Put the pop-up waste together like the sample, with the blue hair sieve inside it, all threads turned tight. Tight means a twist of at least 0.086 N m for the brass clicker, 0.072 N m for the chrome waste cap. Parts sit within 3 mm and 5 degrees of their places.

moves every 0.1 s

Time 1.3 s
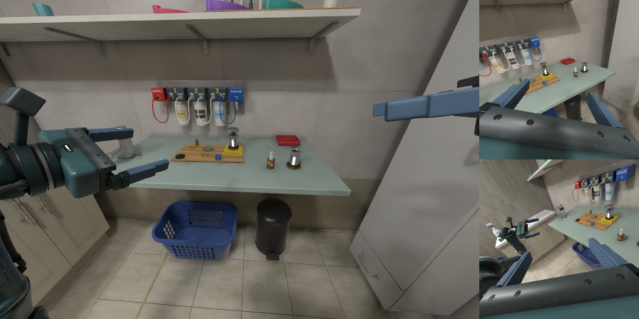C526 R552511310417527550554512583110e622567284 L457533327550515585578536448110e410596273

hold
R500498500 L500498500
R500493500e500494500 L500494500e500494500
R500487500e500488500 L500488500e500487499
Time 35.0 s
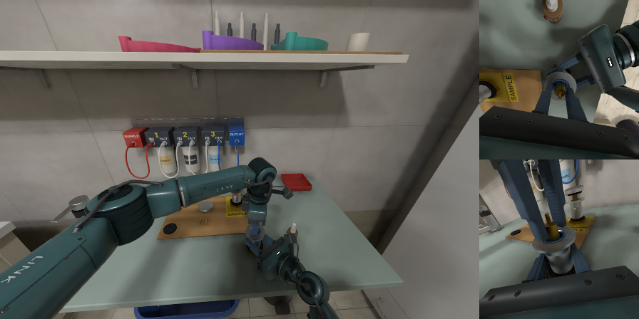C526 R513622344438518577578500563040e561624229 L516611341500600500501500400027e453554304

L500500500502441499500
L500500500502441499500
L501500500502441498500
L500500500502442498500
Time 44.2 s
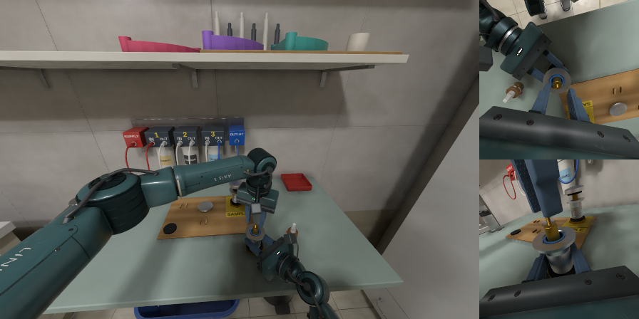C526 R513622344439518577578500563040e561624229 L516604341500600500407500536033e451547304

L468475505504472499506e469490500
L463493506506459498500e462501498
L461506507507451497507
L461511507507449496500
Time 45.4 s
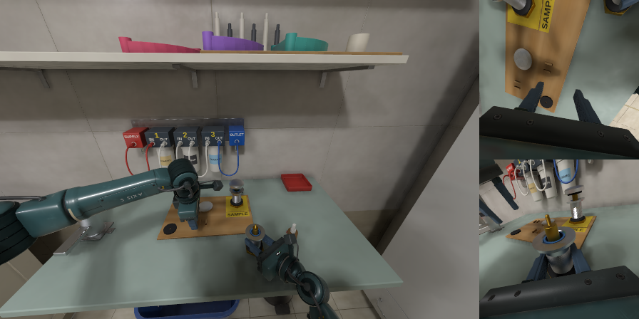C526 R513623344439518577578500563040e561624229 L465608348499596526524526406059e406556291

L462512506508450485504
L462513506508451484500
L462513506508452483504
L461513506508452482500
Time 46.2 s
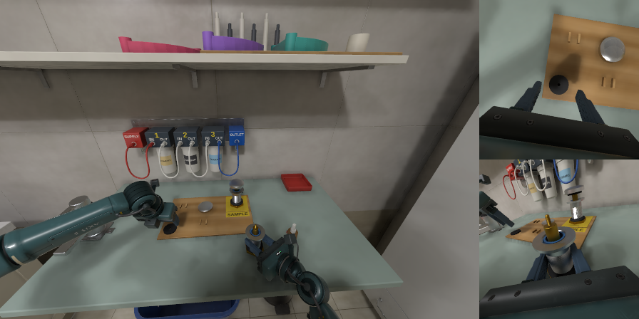C526 R513622344439518577578500563040e561624229 L437620354497591542600501505067e391568275

hold
L501499501500500500500
hold
L501506502500500500493
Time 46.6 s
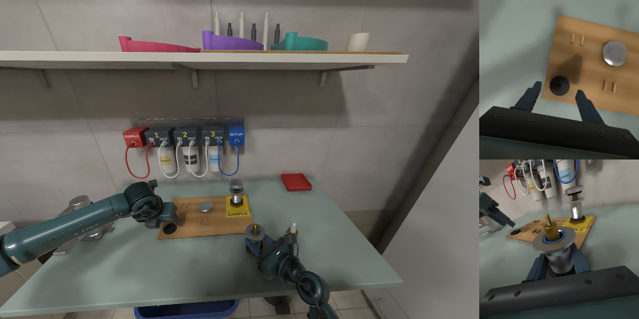C526 R513622344439518577578500563040e561624229 L437620354497591542600500508067e391567275

L502516505
L502522508
L501520508
L500514506
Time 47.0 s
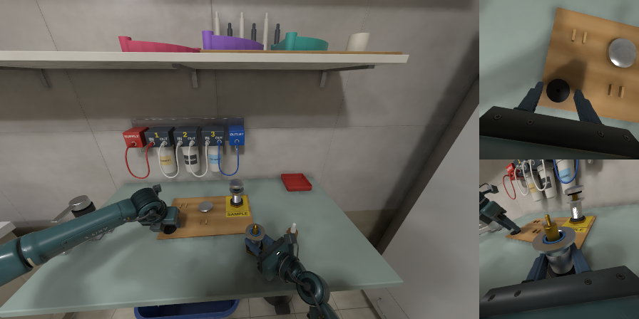C526 R513622344439518577578500563040e561624229 L437627357497591542600500508060e394571277

L500506503
hold
hold
L500500500500500500484
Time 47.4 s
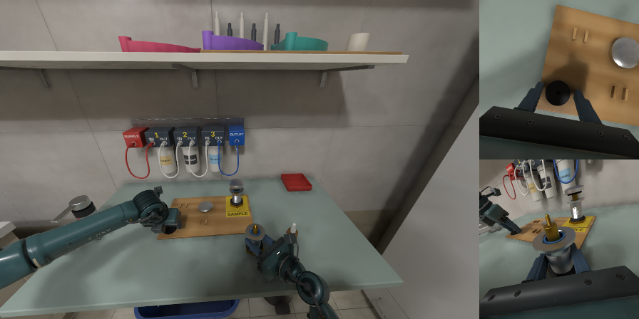C526 R513622344439518577578500563040e561624229 L437629357497591542600500508060e394571277

hold
hold
hold
hold
hold
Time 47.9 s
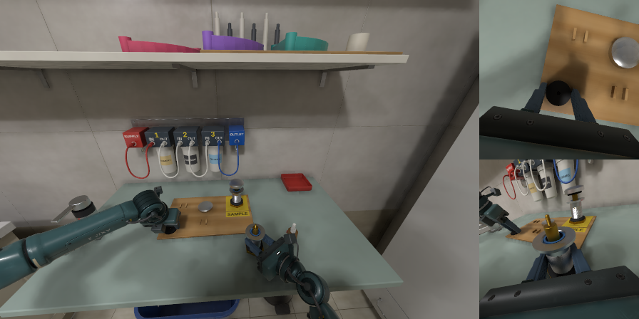C526 R513622344439518577578500563040e561624229 L437629357497591542600500508047e394571277

L507488499500502500500
L517476496500504500500
L534472493499507500500
L548475490499510500500
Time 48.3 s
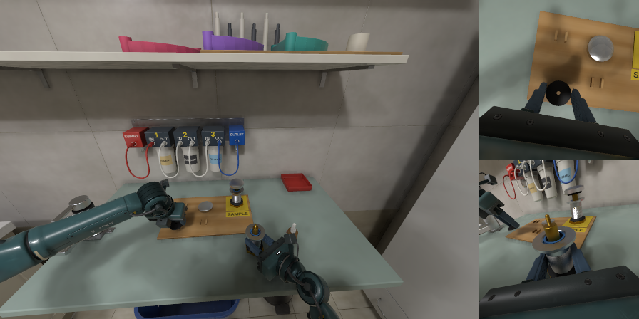C526 R513622344439518577578500563040e561624229 L448619355500591541600500500047e395569279

L554475490499512501500
L555475489499513501500
L555475489499513500500e525489522
L555476488499512500500
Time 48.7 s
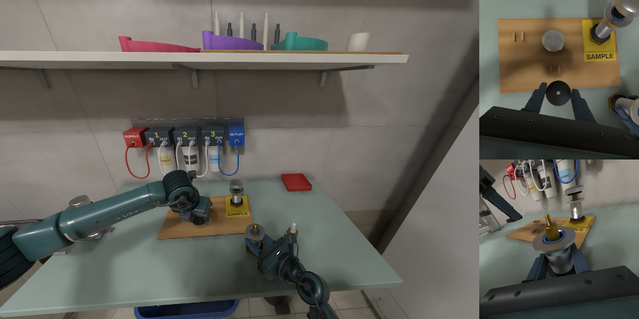C526 R513622344439518577578500563040e561624229 L472608351507591540598501481047e405565288

L555476488500512500500
L555476488500513499500
L556480489500513499500
L557486489500512500500
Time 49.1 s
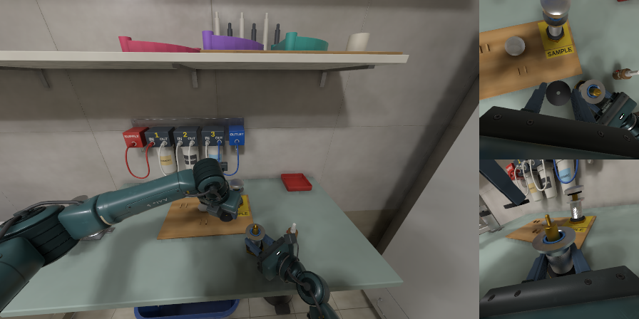C526 R513622344439518577578500563040e561624229 L497599346516591538592500462047e419561297

L552496489501511500500
L545505490501510499500
L535510493501508499500
L525509495501506500500
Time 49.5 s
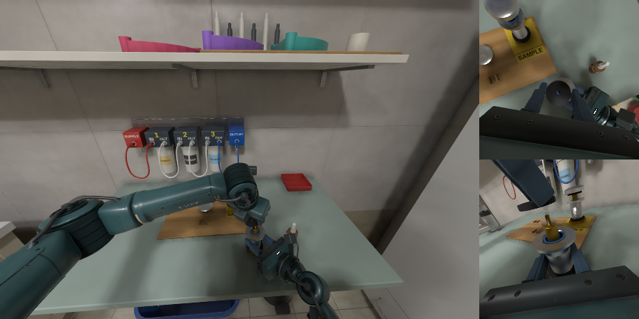C526 R513622344439518577578500563040e561624229 L515601342521591536587500450047e433562301

L513506497
hold
hold
hold
L501502500
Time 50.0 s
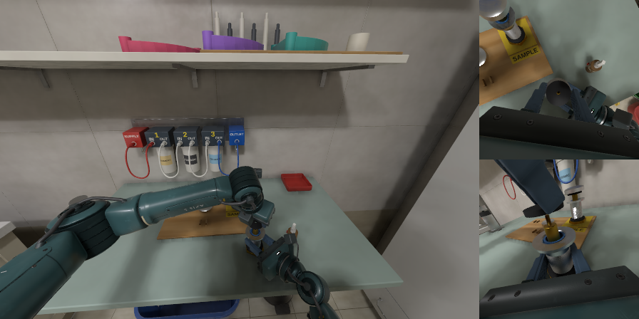C526 R513622344439518577578500563040e561624229 L517602341521591536586500449047e435562302

L501504500
L501505500
L500506500
L500507500
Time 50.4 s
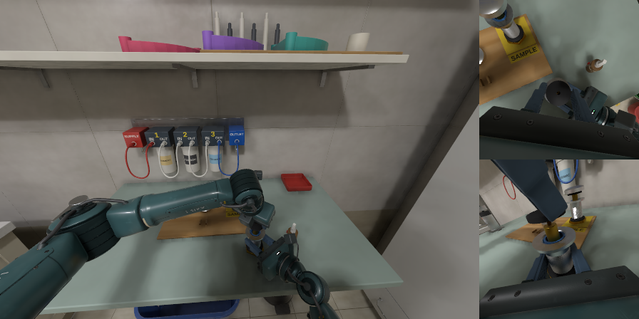C526 R513622344439518577578500563040e561624229 L517604341521591536586500449047e436563301

L500507500
L500506501
L500504500
L500502500
